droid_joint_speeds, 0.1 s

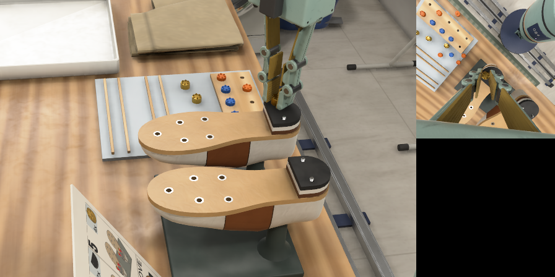R joints 16 5 130 0 45 130, 483 -128 1075, 0 0 -100, -57 82 0, 20. Torso joints 45. Base. Camera 818 810 1737, -17 -77 -62, -98 18 5

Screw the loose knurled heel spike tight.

[-0.05, 0.02, -0.02, -0.09, 0.03, 1.67, 0.94, 0.000, 0.000, 0.000, 0.00]
